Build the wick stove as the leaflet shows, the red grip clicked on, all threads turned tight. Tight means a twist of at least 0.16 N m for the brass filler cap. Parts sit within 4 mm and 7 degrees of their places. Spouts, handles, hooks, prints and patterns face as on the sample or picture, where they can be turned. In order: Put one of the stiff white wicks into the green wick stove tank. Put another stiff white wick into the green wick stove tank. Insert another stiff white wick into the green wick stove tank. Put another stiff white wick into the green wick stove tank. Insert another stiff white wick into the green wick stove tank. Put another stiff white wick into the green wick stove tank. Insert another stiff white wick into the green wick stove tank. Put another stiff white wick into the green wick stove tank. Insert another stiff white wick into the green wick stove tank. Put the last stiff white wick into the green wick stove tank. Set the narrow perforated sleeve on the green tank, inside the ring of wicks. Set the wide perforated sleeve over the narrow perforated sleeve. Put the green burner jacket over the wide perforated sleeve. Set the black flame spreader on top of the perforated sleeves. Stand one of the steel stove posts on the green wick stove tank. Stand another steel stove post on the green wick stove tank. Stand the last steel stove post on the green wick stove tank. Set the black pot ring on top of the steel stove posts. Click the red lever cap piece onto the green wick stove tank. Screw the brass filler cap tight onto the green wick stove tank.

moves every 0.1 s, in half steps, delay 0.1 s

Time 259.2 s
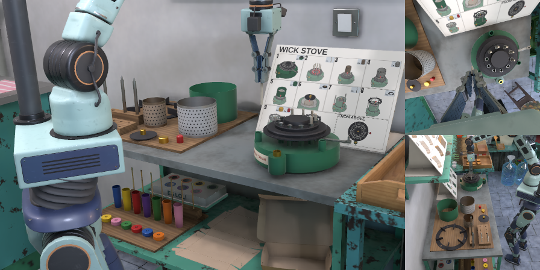C519 R539581614499600500584501445006e467480571

R560496469
R536498481
R515498490
R503500497500498500500
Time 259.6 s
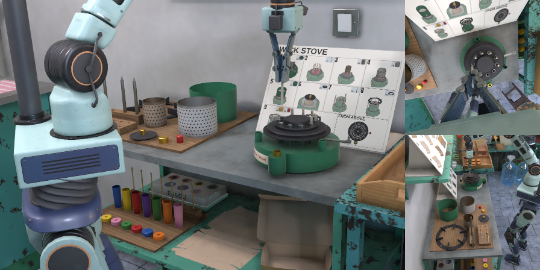C519 R551581608499600500584501445006e476485570

hold
hold
R498518501499500498500
R498536501
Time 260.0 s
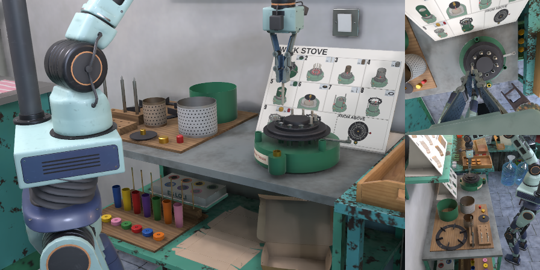C519 R551581608499600500584501446006e476485570

R498540501497504500500
R500532500500508500500
R500524500500518500500
R500516500500528500500
